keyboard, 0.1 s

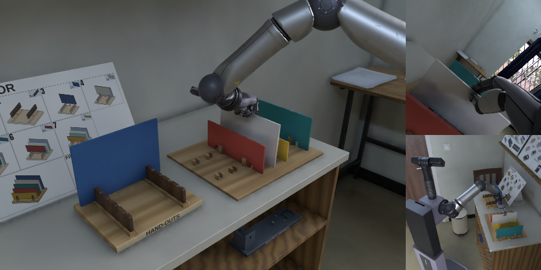R 115 402 934, 15 93 34, 76 -33 56, 0, tips 15 50 96, 20 60 106, 6 60 107, -8 34 55. Base. Camera 524, 0 44 90, 100 0 0

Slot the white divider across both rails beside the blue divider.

> d1 r13 s1
